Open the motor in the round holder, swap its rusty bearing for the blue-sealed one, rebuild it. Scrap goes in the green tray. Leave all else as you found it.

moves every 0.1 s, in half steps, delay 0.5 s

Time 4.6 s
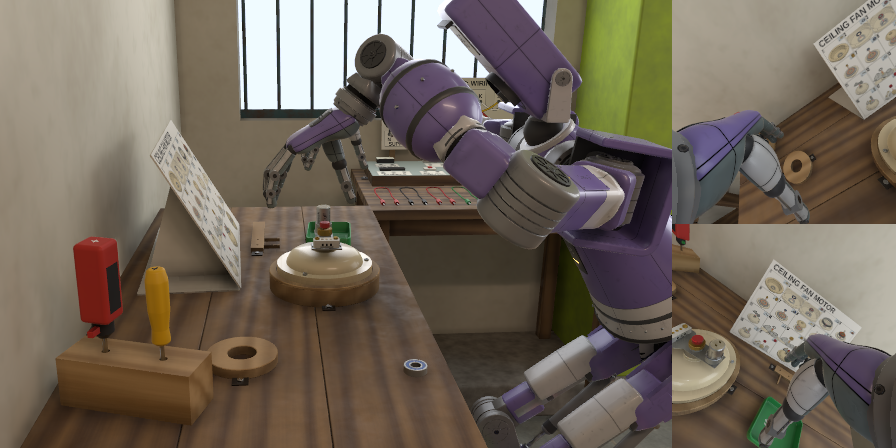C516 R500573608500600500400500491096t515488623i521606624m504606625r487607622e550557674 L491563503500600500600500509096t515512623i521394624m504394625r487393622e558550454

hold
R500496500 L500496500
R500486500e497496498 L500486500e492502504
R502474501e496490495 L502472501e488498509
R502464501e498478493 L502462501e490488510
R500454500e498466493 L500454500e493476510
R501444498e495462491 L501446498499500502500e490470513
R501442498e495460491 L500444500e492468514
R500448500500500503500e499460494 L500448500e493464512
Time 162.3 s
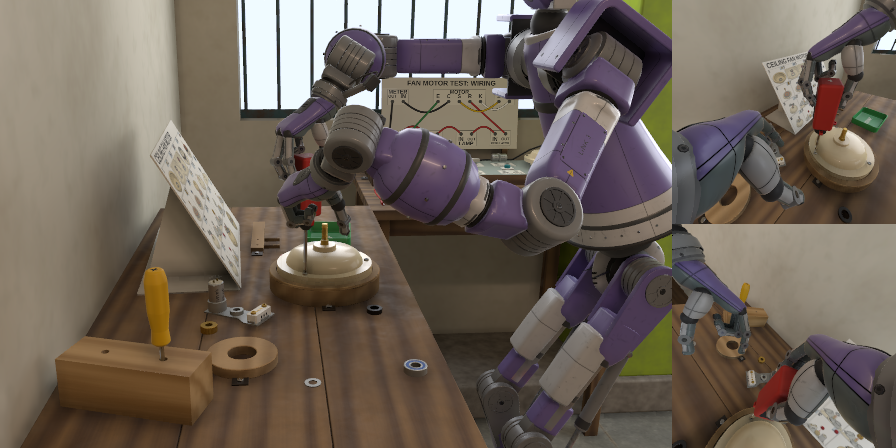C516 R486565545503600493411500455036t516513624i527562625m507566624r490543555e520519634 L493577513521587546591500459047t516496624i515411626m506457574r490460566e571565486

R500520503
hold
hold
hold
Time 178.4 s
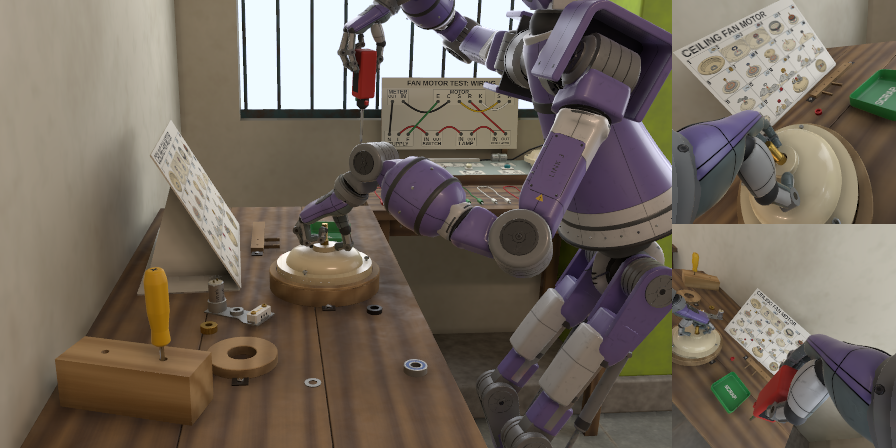C516 R514525653500600500405500468036t517513624i524563626m507566624r490543555e581513710 L495606565505599515596500472024t517481607i517428608m506456569r490459561e573583508

L500478500t501483494i503516494m500499499
L500472500
L500464500t501482493i503517493m500499498r500499499
L500458500
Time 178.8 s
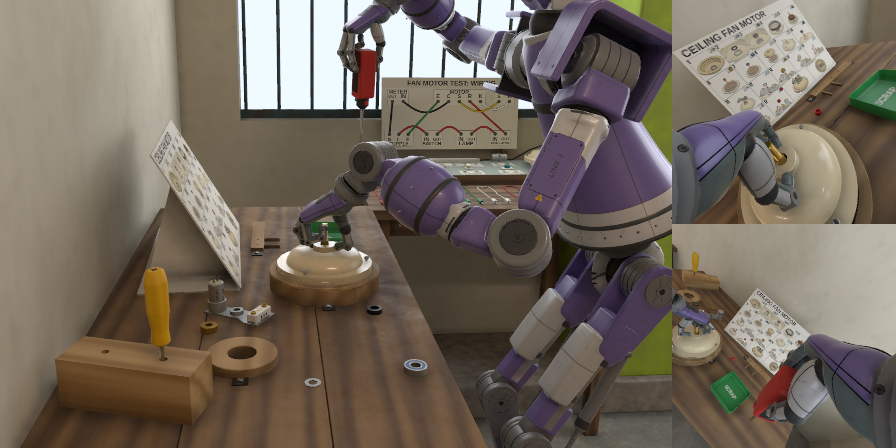C516 R514525653500600500405500468036t517513624i524563626m507566624r490543555e581513710 L495605565505599515596500472024t517480607i517428608m506456567r490459559e572582509

L500454500t502481492i503519491
L500448500
L500444500t502480491i503520490m500500499r500500499
L500442500
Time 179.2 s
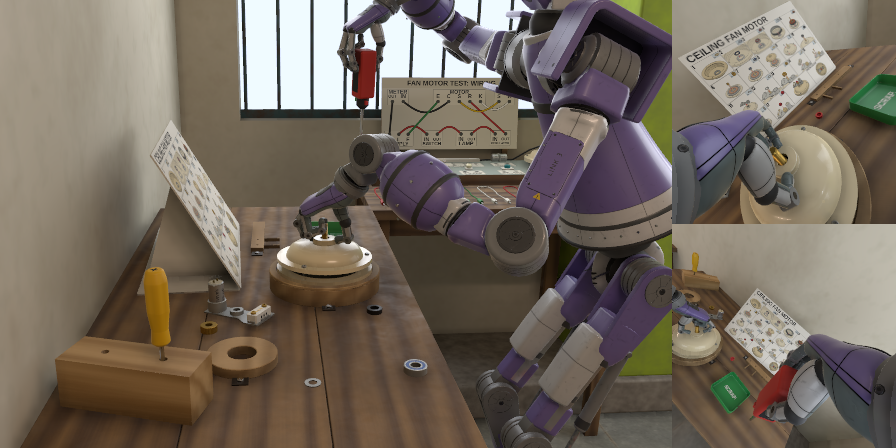C516 R514525653499600500405500468036t517513624i524563626m507566624r490543555e581513710 L495599565505599515596500472024t517480608i517428609m506455566r490458559e571581508

L500444500t502479491i502521489
L500448500
L500458500t501477490i504522489m500500499r499499499
L502472501
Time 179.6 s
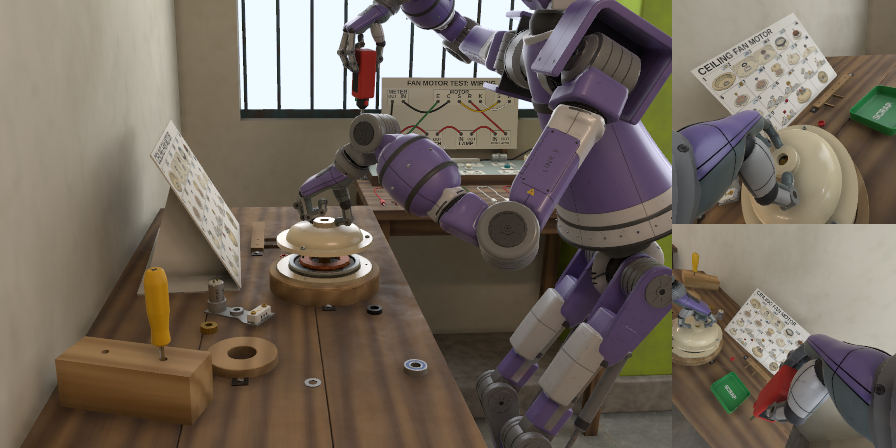C516 R514525653500600500405500468036t517513624i524563626m507566624r490543555e581513710 L495591565504599515596500472024t517480608i518428609m506455565r490458558e566579508

L501484498t502476489i505523488
L501492498
hold
Lt503476489i500524486m500500499r500500499
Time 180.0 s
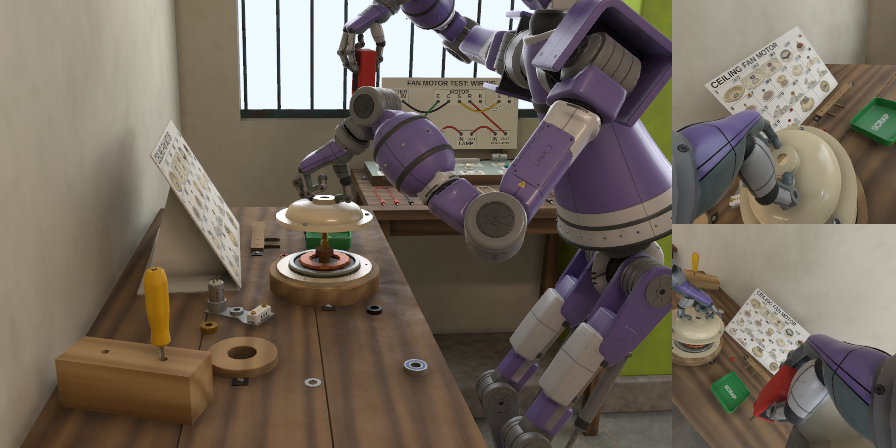C516 R514525653500600500405500468036t517513624i524563626m507566624r490543555e581513710 L494581565504599515596500472024t517480608i516428609m506455564r490458557e561575509

hold
hold
Rm498481490
Lt507476489i495524486
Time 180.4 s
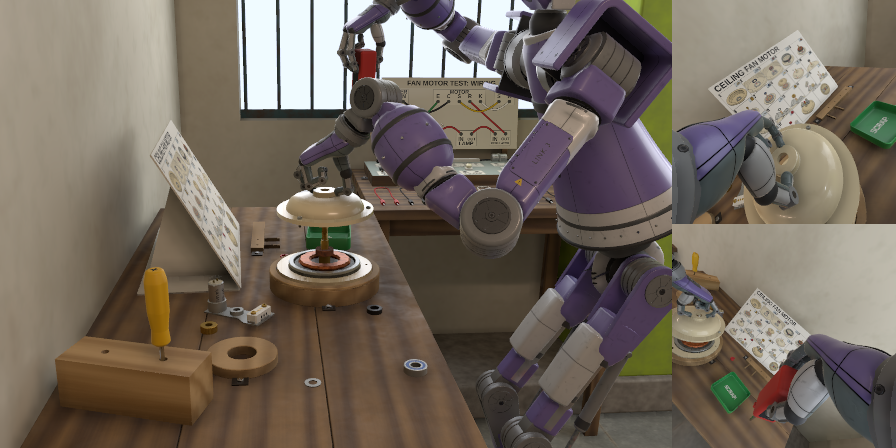C516 R514525653500600500405500468036t517513624i524563626m507566624r490543555e581513710 L495579565505599515596500472022t515479607i523428609m506455564r489457557e560575509

hold
hold
Li504524487
hold
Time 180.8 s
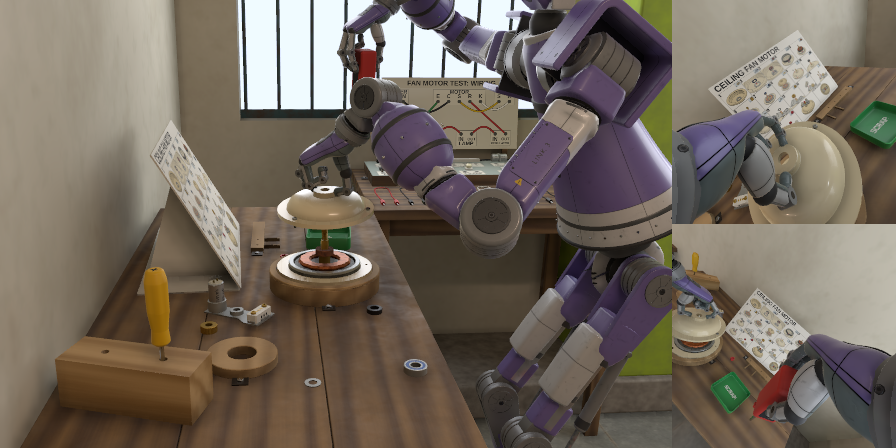C516 R514525653500600500405500468036t517513624i524563626m505566624r490543555e581513710 L495579565505599515596500472022t514479608i527428609m506455563r489457556e560575509

hold
hold
Li498525486
hold
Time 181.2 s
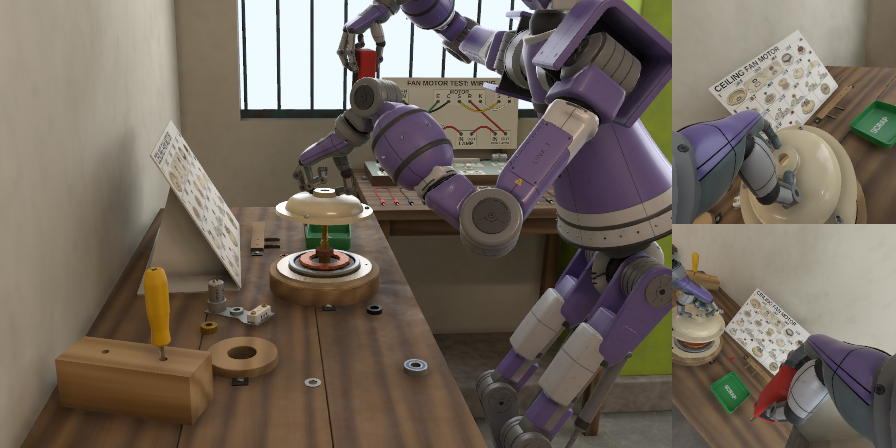C516 R514525653500600500405500468036t517513624i524563626m504566624r490543555e581513710 L495579565505599515596500472023t519479608i520427609m506455563r489457556e560575509

Rt501543487m501482491 L501496498
L504488475
L508478443t504476489i503524487
L513474414
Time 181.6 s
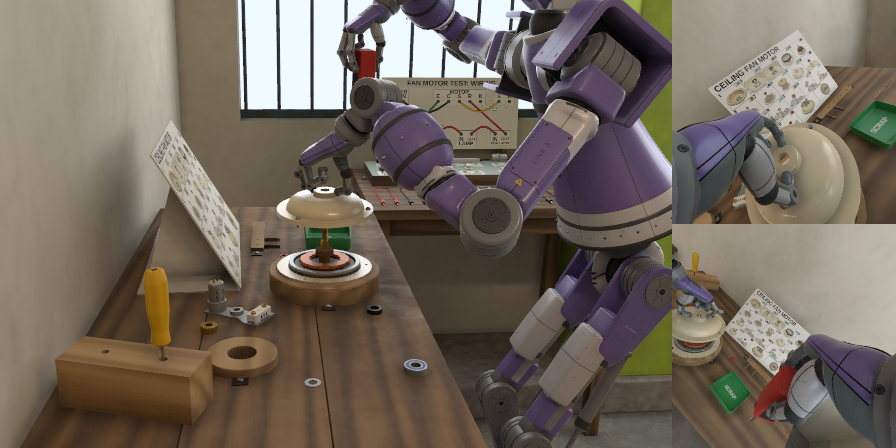C516 R514525653500600500405500468036t517513624i524563626m504566624r490543555e581513710 L495579565505599515596500472023t517479608i523428609m506455563r489457556e560575509

L517478397
L517486389498500499500i499525486
L517492389
Rt500543487 L517498392498500499500
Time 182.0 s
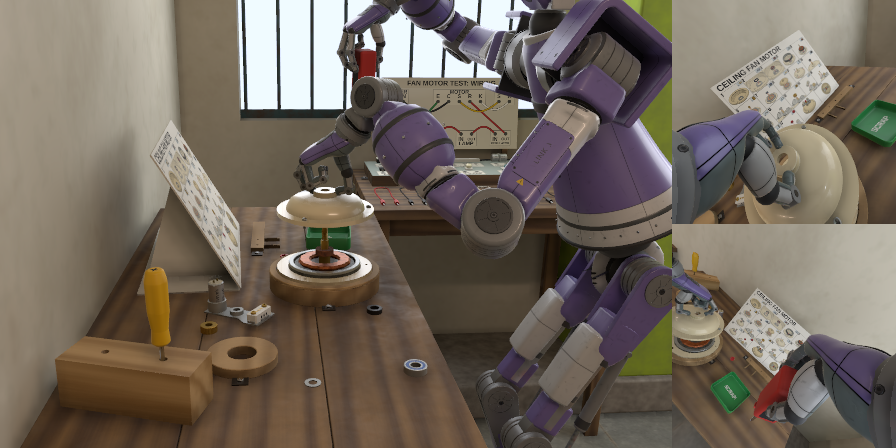C516 R514525653500600500405500468036t517513624i524563626m504566624r490543555e581513710 L495577560505599515596500472023t519479608i519427609m506455563r489457556e562574506

L516500391498500499500
L515512395
L516532401498500499500
L514560420t505476489
